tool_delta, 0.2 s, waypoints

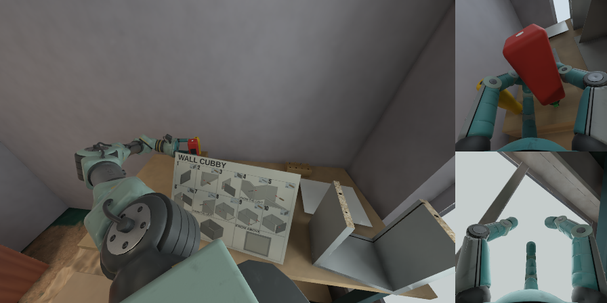R 481 656 -136, 66 75 -9, 7 5 100, 50, tips 0 -33 147, 29 17 147, -28 16 147. L -152 430 597, 99 16 -1, 1 -8 -100, 26, tips 0 45 144, 10 -7 141, 1 -6 144. Base. Head 57 36. Camera 1386, 0 59 81, 100 0 0

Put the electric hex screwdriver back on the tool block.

R500500500500500500499t500500501i501500500m500501500 L500500500500500500496t500486498i488507493m513510490 B500500500 E499500
